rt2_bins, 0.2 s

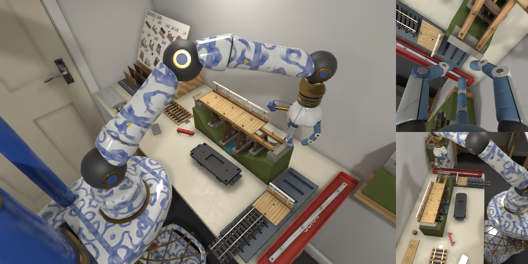R 515 -331 219, -3 0 -100, 99 -16 -3, 35, tips 0 -25 147, 22 13 147, -22 13 147. Base. Camera -23 -452 778, 49 51 -71, 64 -76 -10

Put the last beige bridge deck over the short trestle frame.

0 107 109 107 128 128 128 193 128 128 128 128 128 128 128 128 128 128 128 128
